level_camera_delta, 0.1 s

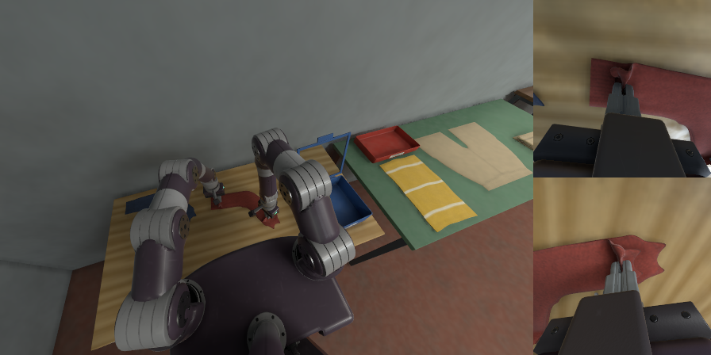R 10 860 352, 1 100 -1, 70 -1 -71, 4. L -258 861 442, 0 100 -1, 98 0 19, 4. Base. Camera 887, 0 83 56, 100 0 0

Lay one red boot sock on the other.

R499508498500500500499 L500508498500500500499 B500500500
